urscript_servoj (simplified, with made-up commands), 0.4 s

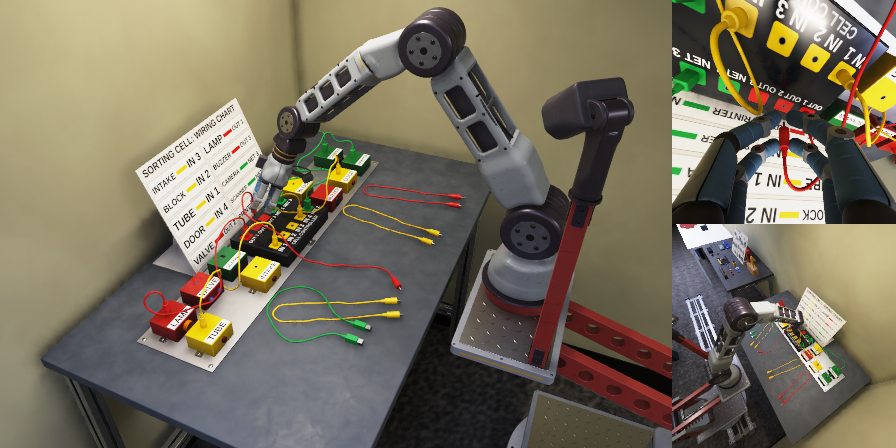R joints 1 31 102 27 27 -140, 957 44 115, 39 20 -90, -46 89 0, 4, tips 18 -10 147, 18 10 147, -18 12 147, -18 -12 147. Torso joints 345. Base. Camera 270 1028 930, 35 -72 -60, -91 -42 -2
servoj([0.0126, 0.5439, 1.7747, 0.4787, 0.4658, -2.4499])
rq_move(246)
set_thumb([0.018, -0.010, 0.147])
set_index([0.018, 0.010, 0.147])
set_middle([-0.018, 0.012, 0.147])
set_ring([-0.018, -0.012, 0.147])
set_torso([0.345])
set_base([0.000, 0.000, 0.0000])

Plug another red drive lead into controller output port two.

servoj([0.0092, 0.5812, 1.7869, 0.5214, 0.4177, -2.5072])
set_middle([-0.018, -0.010, 0.137])
set_ring([-0.018, 0.010, 0.137])
